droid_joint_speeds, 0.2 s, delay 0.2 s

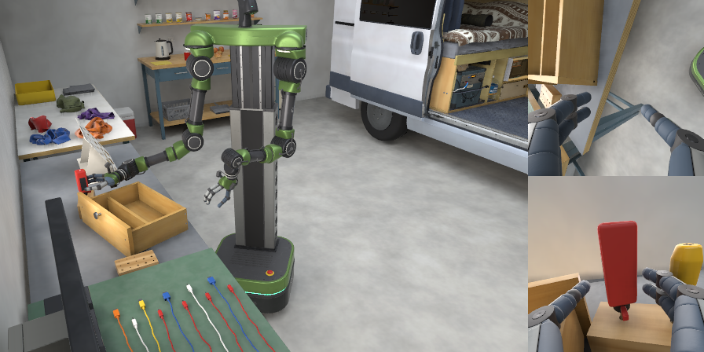R joints 60 4 74 97 -50 -13, 472 -689 149, 63 -77 -5, -77 -63 1, 72, tips 0 -45 145, 12 44 147, -12 44 146. L joints -33 1 103 12 -107 -6, 433 -76 94, 34 -53 -78, -68 43 -59, 69, tips 0 44 146, 12 -42 147, -12 -43 147. Torso joints 660. Base. Camera 2066 490 1045, -88 -18 -43, -19 98 -1

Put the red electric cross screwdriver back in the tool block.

[0.06, -0.32, 0.57, -0.21, -0.04, 0.31, 0.43, 0.000, 0.000, 0.000, 0.000, 0.000, 0.000, 0.000, 0.000, 0.000, 0.00, 0.00, 0.00, 0.00, 0.00, 0.00, 0.44, 0.000, 0.000, 0.000, 0.000, 0.000, 0.000, 0.000, 0.000, 0.000, 0.000, 0.000, 0.000, 0.00]
